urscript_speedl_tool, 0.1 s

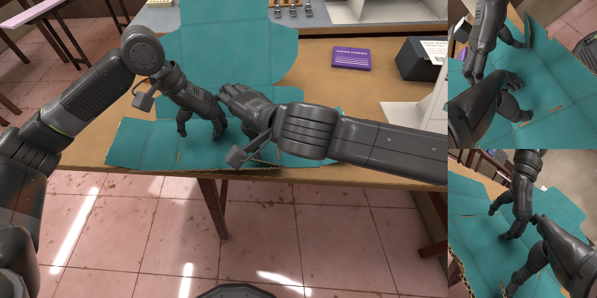R -2 378 338, -18 93 32, -47 -37 80, 96, tips 15 -36 106, 21 130 107, 4 130 108, -12 131 104, -31 125 84. L -93 398 342, -20 98 0, -98 -20 1, 61, tips 15 -9 124, 21 -84 125, 4 -85 125, -12 -86 121, -28 -87 109. Base. Head 21 41. Camera 1203, -7 80 59, 100 8 0

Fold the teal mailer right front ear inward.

speedl(in_tool([-0.060, 0.046, -0.124, 0.56, 0.13, -0.52]), a=5) # right
rq_move(0) # right
set_thumb([0.000, 0.000, 0.000]) # right
set_index([0.000, 0.000, 0.000]) # right
set_middle([0.000, 0.000, 0.000]) # right
set_ring([0.000, 0.000, 0.000]) # right
set_little([0.000, 0.000, 0.000]) # right
speedl(in_tool([0.000, 0.000, 0.000, 0.00, 0.00, 0.00]), a=5) # left
rq_move(97) # left
set_thumb([0.000, 0.000, 0.000]) # left
set_index([0.000, 0.000, 0.000]) # left
set_middle([0.000, 0.000, 0.000]) # left
set_ring([0.000, 0.000, 0.000]) # left
set_little([0.000, 0.000, 0.000]) # left
set_base([0.000, 0.000, 0.00])
set_head([0.00, 0.00])
